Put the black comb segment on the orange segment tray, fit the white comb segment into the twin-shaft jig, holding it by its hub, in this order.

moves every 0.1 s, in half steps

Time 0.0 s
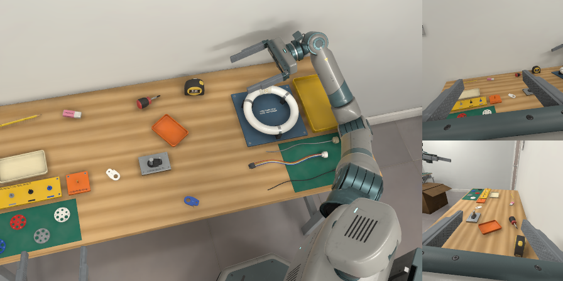C563 R559811471410524464466513593128e663841438 L438788321493514599599492508128e493839223

R501498499 L501498499
R501494499 L501494499
R500482497e499484501 L501482499e499484501
R500466497e499468501 L502466496e500468503
R502448496e499450501 L502448496e499452501
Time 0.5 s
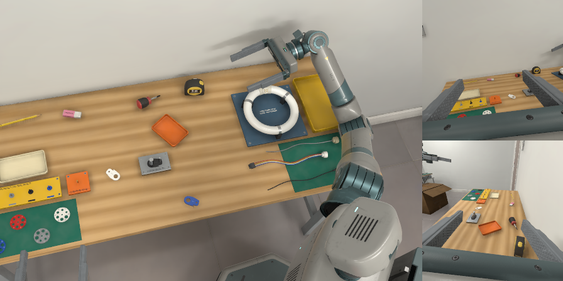C563 R559809471410524464466513593128e663839438 L438786321493514599599491508128e493837223

R503434497e498442504 L502436496e496442501
R503432497e500440506 L503434497e494440503
R501436499e498442504 L501438499e496442501
R501444499e499446501 L501444499e499446501
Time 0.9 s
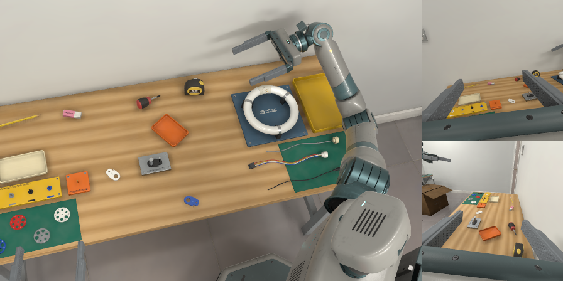C563 R559799471410524464466513593128e664829439 L438776321493514599599491508128e493828223

R500446497e497448500 L501446499e501448501
R500446497e497446500 L502446496e500446503
R500442497e499444501 L503442497e500444503
R501442499e499444501 L503444497e499444501
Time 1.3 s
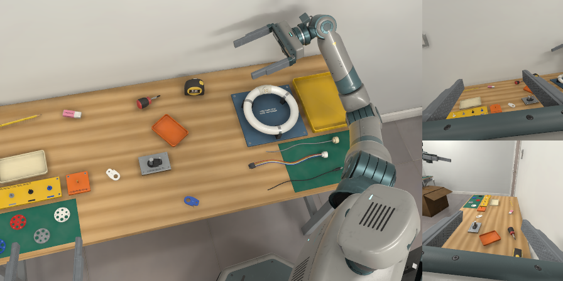C563 R559790471410524464466513593128e663821439 L438767321493514599599492508128e493819223

R503444497e499446501 L501444499e499446501
R503452497e499450499 L500452497e501452501
R503466497e499460496 L500466497e506462503
hold
